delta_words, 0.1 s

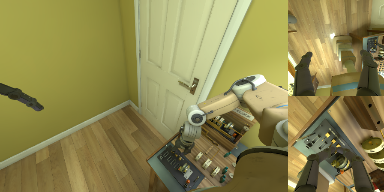R 203 675 293, -1 100 1, 100 1 -8, 3, tips 0 -10 146, 0 10 147. L -332 208 169, 0 100 0, 87 0 50, 126, tips 0 75 146, 0 -74 147. Base. Head -30 40. Camera 738, 0 65 76, 100 0 0

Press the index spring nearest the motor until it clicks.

R right 4 down 2 near 5 cw 22t500500500i500500500 L right 0 B500500500 E501500
